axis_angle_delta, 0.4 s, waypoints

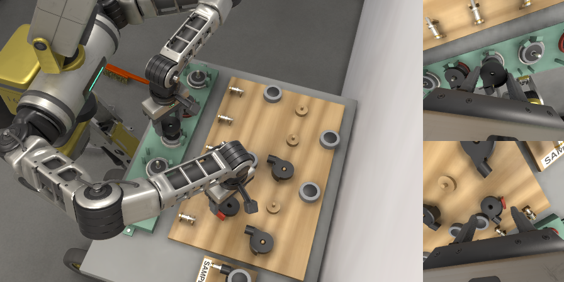R 478 -118 70, -6 3 -100, -49 -87 0, 74. L 274 27 90, 0 0 -100, -49 -87 0, 56. Base. Camera 610 -626 1174, -17 50 -85, 95 32 0

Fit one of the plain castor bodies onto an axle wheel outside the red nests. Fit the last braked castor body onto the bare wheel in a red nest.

right position: -0.1 0.0 -1.7
left position: 0.0 0.1 -1.0; rotation: -0.04 -0.14 -0.99 0.2; gripper: 4.3
base: 0.0 0.0 0.0
